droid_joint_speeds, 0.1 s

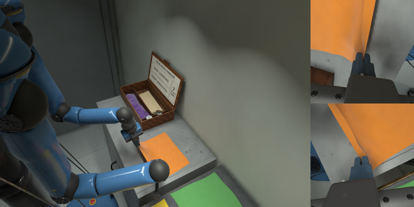R joints 21 -7 108 30 -99 -86, 412 -226 72, 19 46 -87, 94 -34 2, 2. L joints -40 4 99 -5 -93 -52, 412 -36 65, 19 -3 -98, -98 2 -19, 3. Torso joints 844. Base. Camera 178 -635 880, 38 66 -65, 87 -50 0

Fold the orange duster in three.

[0.02, -0.03, 0.04, -0.03, -0.11, 0.07, 1.00, -0.03, -0.05, 0.07, 0.04, -0.07, 0.06, 0.99, 0.000, 0.000, 0.000, 0.00]
